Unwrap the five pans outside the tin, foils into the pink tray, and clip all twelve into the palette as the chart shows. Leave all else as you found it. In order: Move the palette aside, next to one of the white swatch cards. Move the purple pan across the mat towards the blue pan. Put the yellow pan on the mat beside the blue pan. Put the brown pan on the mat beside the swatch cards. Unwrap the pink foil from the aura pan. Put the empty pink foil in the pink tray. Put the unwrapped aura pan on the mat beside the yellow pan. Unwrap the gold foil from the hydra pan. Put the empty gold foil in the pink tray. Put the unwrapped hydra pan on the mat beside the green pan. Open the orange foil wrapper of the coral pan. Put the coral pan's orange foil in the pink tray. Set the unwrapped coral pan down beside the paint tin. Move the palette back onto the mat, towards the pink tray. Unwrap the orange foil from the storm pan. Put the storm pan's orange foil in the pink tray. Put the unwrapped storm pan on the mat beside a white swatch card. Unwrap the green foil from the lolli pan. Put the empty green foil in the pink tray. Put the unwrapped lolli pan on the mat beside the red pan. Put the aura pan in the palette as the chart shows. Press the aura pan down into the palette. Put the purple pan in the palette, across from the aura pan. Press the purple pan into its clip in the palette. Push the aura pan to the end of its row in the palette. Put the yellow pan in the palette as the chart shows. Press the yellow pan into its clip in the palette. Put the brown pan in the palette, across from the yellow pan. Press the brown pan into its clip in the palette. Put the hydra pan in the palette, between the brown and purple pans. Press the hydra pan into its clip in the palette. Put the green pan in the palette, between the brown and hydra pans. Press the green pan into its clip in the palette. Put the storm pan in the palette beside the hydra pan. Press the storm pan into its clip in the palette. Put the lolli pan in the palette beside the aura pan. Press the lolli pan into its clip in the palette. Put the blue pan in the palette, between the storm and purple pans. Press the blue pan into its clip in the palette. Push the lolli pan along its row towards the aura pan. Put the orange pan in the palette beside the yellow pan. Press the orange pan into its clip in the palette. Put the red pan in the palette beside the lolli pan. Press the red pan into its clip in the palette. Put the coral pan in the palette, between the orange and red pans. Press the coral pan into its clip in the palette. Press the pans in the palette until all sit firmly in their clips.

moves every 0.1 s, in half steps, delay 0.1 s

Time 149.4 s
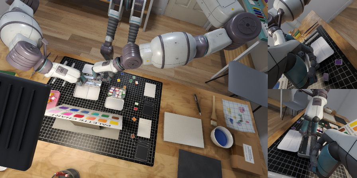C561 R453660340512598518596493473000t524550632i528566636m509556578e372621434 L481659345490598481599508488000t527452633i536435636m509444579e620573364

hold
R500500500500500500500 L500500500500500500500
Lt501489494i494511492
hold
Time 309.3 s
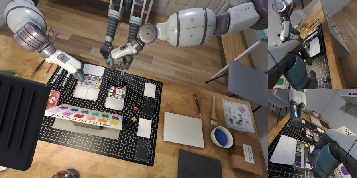C561 R457652341519598492588480457000t530554600i526560654m508554593e367623449 L504648361500597474599504515009t524463633i526421635m509446593e635548372

R500502500 L518500508
L505500502502498499500
L500500500
hold
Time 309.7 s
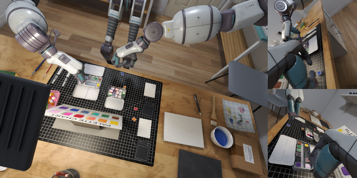C561 R458652340518598492588480457000t530554600i526560654m508554593e368624449 L509648363501597476598504517009t524463633i526421635m509446593e640548377

hold
hold
hold
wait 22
R499506498 L499518498
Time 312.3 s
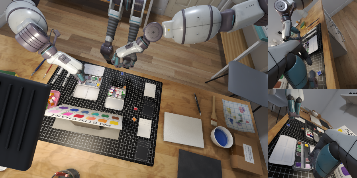C561 R458652340518598492588480457000t530554600i526560654m508554593e367624449 L509648363501597476598503517009t524463633i526421635m509446593e640548377

R499512498 L499536498
R501516497 L498550496
R500512500 L497552495500498500500
R501508502 L499544494
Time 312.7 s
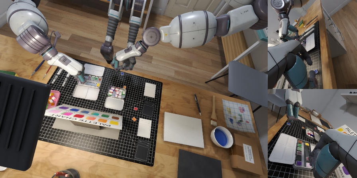C561 R458654340518598492588480457000t530554600i526560654m508554593e368624449 L509655363501597476598503517009t524463633i526421635m509446593e638552376

R499508503 L500532496
R499508503 L501516497e495504496
R499508503 Le496500497
R501506502
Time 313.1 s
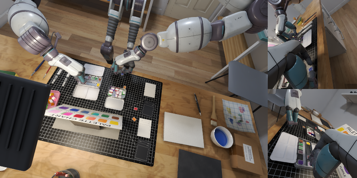C561 R458656341518598492588480457000t530554600i526560654m508554593e368625450 L509661362501597476598503518009t524463633i526421635m509446593e637556375

R501508502
hold
hold
hold
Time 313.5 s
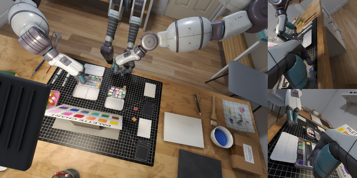C561 R458656341519598492588480457000t530554600i526560654m508554593e368625450 L509661362501597476598503518009t524463633i526421635m509446593e637556375

Lt500497500i500503500
Lt500496500i500504500
Lt500496500i500504500
Lt500497500i500505500
Lt500497500i500505500
